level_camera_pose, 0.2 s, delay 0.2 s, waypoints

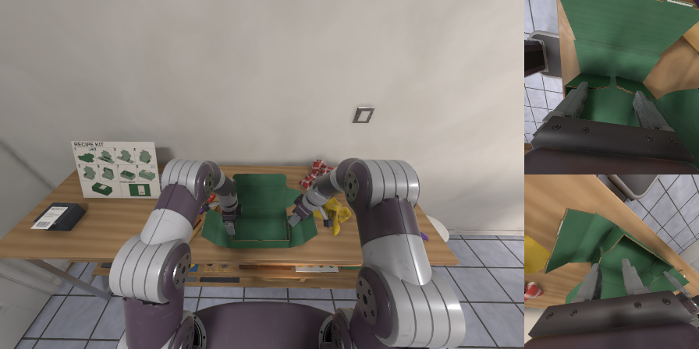R 133 648 422, -29 95 9, -69 -14 -71, 38. L -127 720 451, 0 100 0, 1 0 100, 82. Base. Camera 1655, 0 69 72, 100 0 0
R533662355471595509431486429038 L468680363500600500501500600082 B500500500

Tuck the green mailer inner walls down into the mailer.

R560667362463592511409466475042 L468681362500600500501500600082
